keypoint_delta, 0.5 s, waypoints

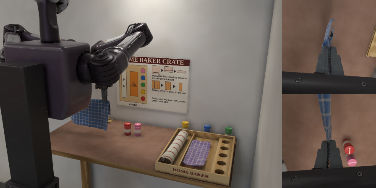R -200 450 1428, 0 100 0, 35 0 94, 2. L -382 450 1494, 0 100 0, 35 0 94, 2. Base. Camera 672, 0 28 96, 100 0 0

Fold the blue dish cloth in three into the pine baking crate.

R467464457497500497502500504 L470464464503500504498500496 B500500500
